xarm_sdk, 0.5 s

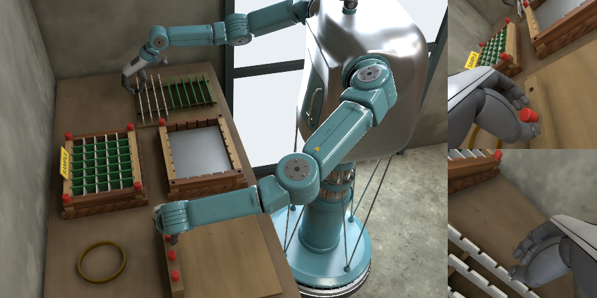R 696 -302 71, 0 0 -100, 99 13 0, 12, tips 15 33 124, 21 60 125, 4 60 125. L 585 361 71, 0 0 -100, -46 89 0, 34, tips 15 -22 125, 21 -71 126, 4 -71 125. Base. Camera 507 1091 1065, -7 -72 -69, -100 10 0
right.set_servo_cartesian([696.1, -302.0, 70.7, -179.9, -0.1, 97.3])
right.set_gripper_position(104)
right.move_thumb(14.8, 33.3, 124.1)
right.move_index(21.4, 59.9, 125.1)
right.move_middle(4.2, 60.3, 125.3)
left.set_servo_cartesian([584.9, 361.5, 71.4, -179.9, 0.0, -152.5])
left.set_gripper_position(300)
left.move_thumb(15.3, -22.2, 124.6)
left.move_index(20.8, -70.8, 125.5)
left.move_middle(4.4, -71.3, 125.1)
base.move(0.0, 0.0, 0.0)

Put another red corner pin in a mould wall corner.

right.set_servo_cartesian([695.8, -302.3, 70.8, -179.9, -0.1, 97.3])
right.set_gripper_position(108)
right.move_thumb(14.7, 32.4, 124.4)
right.move_index(21.5, 60.1, 125.2)
right.move_middle(4.2, 60.5, 125.4)
left.set_servo_cartesian([584.7, 361.4, 71.5, -180.3, 0.3, -152.5])
left.set_gripper_position(200)
left.move_thumb(15.3, -28.6, 124.6)
left.move_index(20.8, -64.8, 125.5)
left.move_middle(4.4, -66.3, 125.1)
base.move(0.0, -0.1, 0.0)
